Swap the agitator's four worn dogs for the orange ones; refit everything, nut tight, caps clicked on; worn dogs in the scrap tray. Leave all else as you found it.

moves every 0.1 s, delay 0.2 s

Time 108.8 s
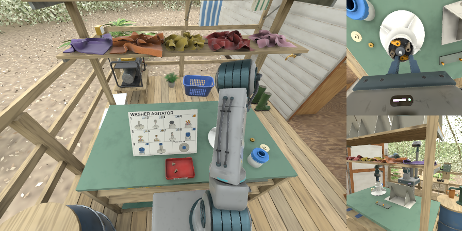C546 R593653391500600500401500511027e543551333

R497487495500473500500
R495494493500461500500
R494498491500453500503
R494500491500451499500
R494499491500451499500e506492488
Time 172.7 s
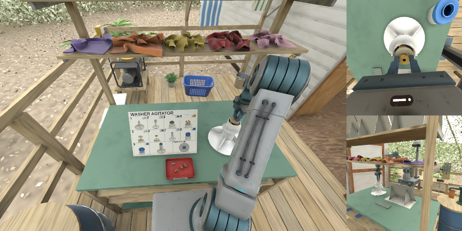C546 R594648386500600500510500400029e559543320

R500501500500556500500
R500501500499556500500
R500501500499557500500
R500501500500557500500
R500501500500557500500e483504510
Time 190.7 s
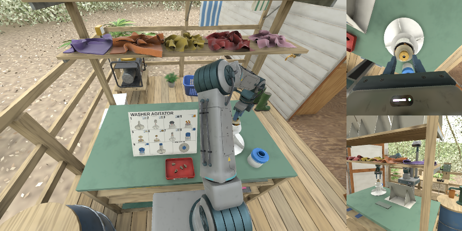C546 R595644385500600501577499563044e529553336

R529499459512507504500
R528508460513508504500
R527518462513507505540
R525527465512507506540e538500492
R523533467512507506540e541507498
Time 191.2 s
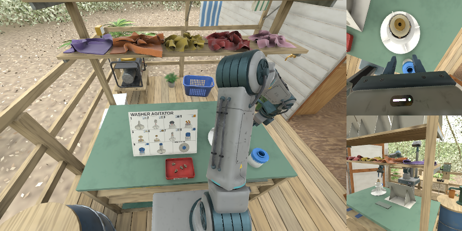C546 R608645365494597523584492553044e541542324

R521536469512507507540
R521537469512506507540
R522537469512506507524
R521537470512506507500
R521537470512507507500
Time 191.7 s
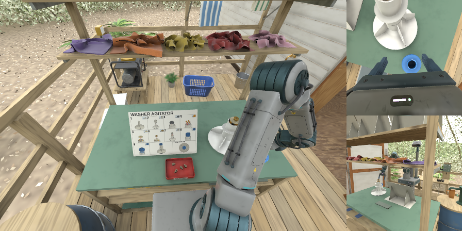C546 R620663348487589544591493541108e563546322

R522537470512507507500
R521536470512506507500
R520534471511505507500e551543485
R516528476509505505500
R512521483507504504500
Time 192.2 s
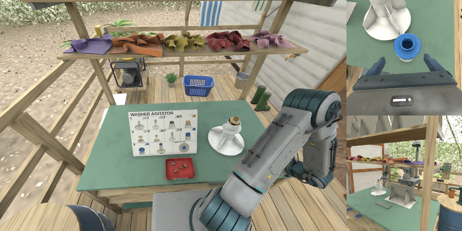C546 R631682333482575564596498529108e593563318

R506511491504502502500
hold
hold
hold
R496505510508500502500
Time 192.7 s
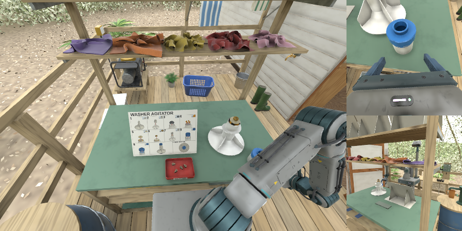C546 R635690326482568571597500525108e606576312

R493510519515500504500
R492513523517501505500
R492511524514501504500
R492508523509500502500
R493506522505500501500
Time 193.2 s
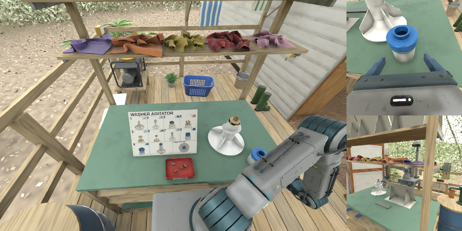C546 R632694334479552583597501524108e611583310

R494505521
R494505521
R495505520
R496505517e494504512
R497503510e496503508
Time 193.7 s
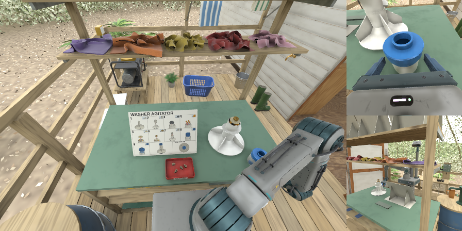C546 R629697346478547586597500524108e612588312

hold
R500499500
hold
R500500500500500500460
R500500500500500500460
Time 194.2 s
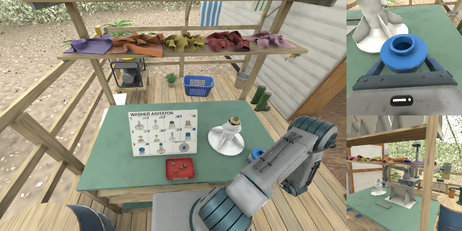C546 R628698349479547586597500524108e611589315

R500500500500500500460
R500500500500500500460
R500500500500500500490
R500500500500500500490
R500500500500500500490
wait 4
R500488500
R499476501
R498469503
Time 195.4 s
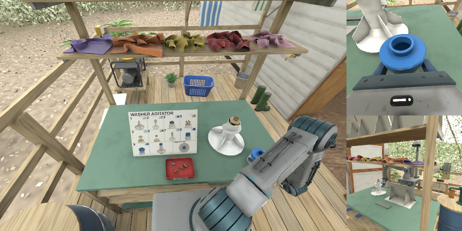C546 R628698349479547586597500524081e611589315

R495467505
R491461510
R487455514e473460503
R484451517
R483450518
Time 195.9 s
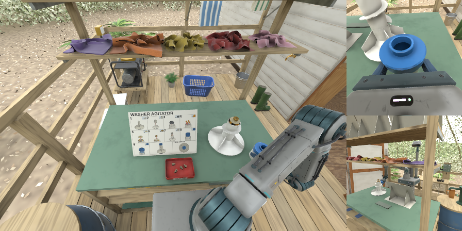C546 R626682351479547586597500524081e604574314

R483450518
R483450517
R483450518
R483450518
R483454519
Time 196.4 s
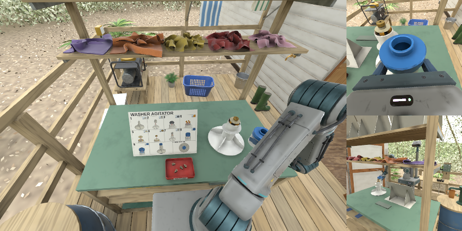C546 R618657361479547586597500524081e587552312

R481459520
R478473524
R474486528
R472495531
R471498532
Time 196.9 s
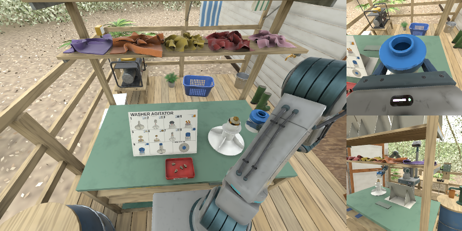C546 R608635372479547586597500524081e570537305

R472500530
R475502526
R485509516
R495517506
R500522501
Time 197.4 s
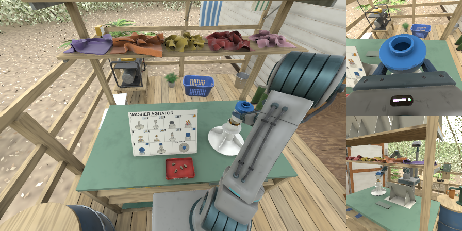C546 R594634387479547586597500524081e562536308

R500520500
R499512499
R499504499
hold
hold
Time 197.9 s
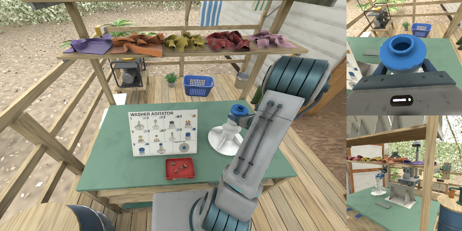C546 R592643389479547586597500524081e565541314

hold
R500502500
R501504500
R501505500
R500504500
R499504499
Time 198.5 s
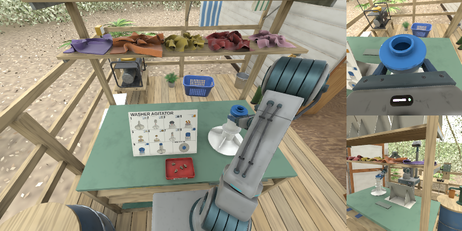C546 R592644389479547586597500524081e566542315

R499505499
R500505499
R500505500
R500504500
R499504500
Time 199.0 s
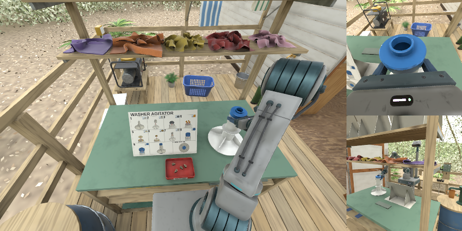C546 R592647389479547586597500524081e567543317

R500500500
R499500500
hold
hold
hold
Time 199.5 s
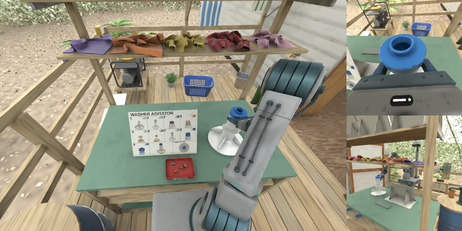C546 R593647389479547586597500524081e567543317

hold
R499503500
R499506500
R499509500
R499512500
R499513500
R498514500
hold
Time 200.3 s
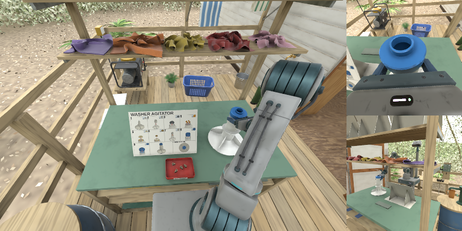C546 R593648390479545587597500524081e568545318

R498513500
R498509500
R498503500
R498499500
R498496500
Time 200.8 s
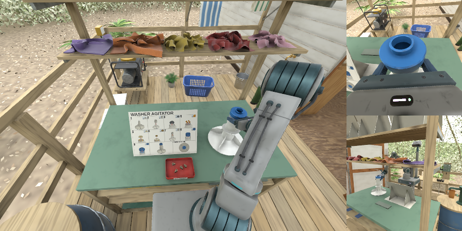C546 R593648390479544587597500523081e568545318

hold
R498496499
hold
hold
R498499499
R498501499499499501527
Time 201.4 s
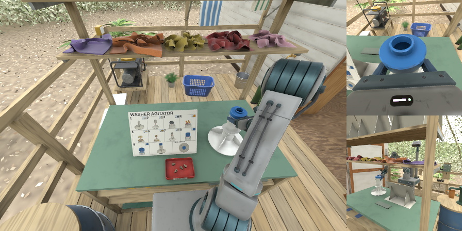C546 R592647389479547586597499524081e567543316

hold
hold
R501501500500500500500
R501500498
R503499490
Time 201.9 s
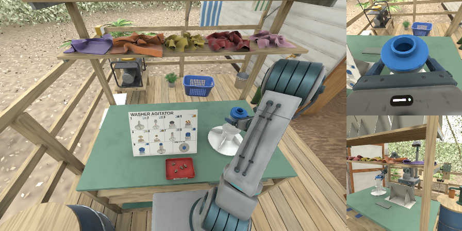C546 R592648389478547585597500525108e567544317

R505497481
R507496475
R507495473499500500500
R507495471496500499500
R508493468494500498500
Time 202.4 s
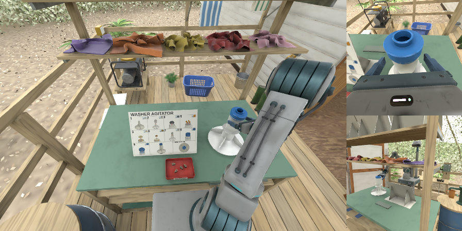C546 R594647381479547586597500524108e568542314

R509492464491500498500
R510492462489500498500
R509492468489500498500
R506494475491500498500
R503497487
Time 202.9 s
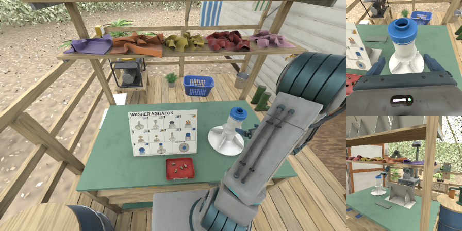C546 R599643363481559578597500524108e565535304

hold
R501501500
hold
hold
hold
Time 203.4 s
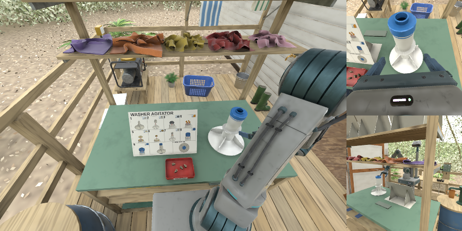C546 R600642358481564574597500524108e563532299

hold
hold
hold
hold
hold
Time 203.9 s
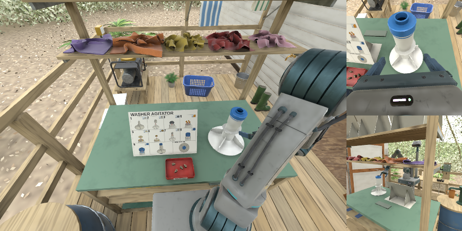C546 R600642358481564574597500524108e563532299

hold
hold
hold
hold
hold
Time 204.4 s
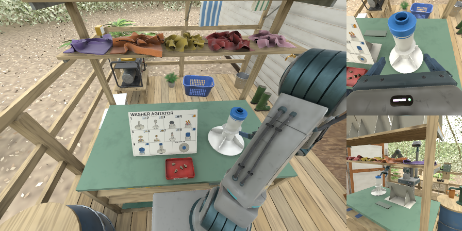C546 R600642358481564574597500524108e563532299

done
